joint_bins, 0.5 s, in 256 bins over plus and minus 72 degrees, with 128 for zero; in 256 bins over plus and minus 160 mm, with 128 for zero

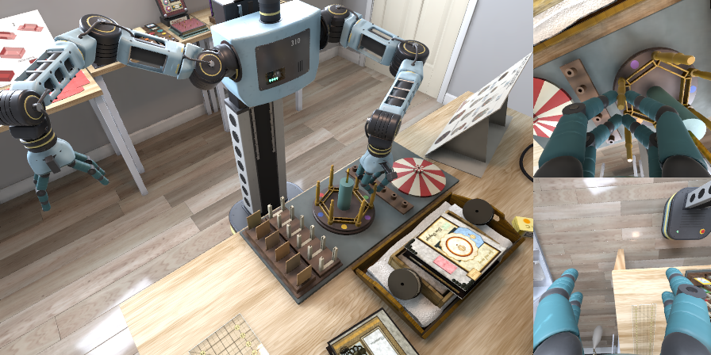R joints 39 128 -53 81 -61 88 52, 215 -671 326, 0 0 -100, 0 100 0, 112, tips 19 -66 131, 19 66 131, -19 66 131, -19 -66 131. L joints 79 20 -89 84 -100 86 -45, 490 41 116, 0 0 -100, -33 -94 0, 7, tips 19 11 131, 19 -13 131, -19 -6 130, -19 6 130. Torso joints 685. Base. Camera 932 -556 870, -62 34 -71, 54 84 -7

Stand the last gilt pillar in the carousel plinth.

128 128 128 128 128 128 128 255 128 128 128 128 128 128 128 128 128 128 128 128 128 128 128 128 128 128 128 32 128 135 129 128 118 130 128 120 131 128 137 130 128 128 128 128
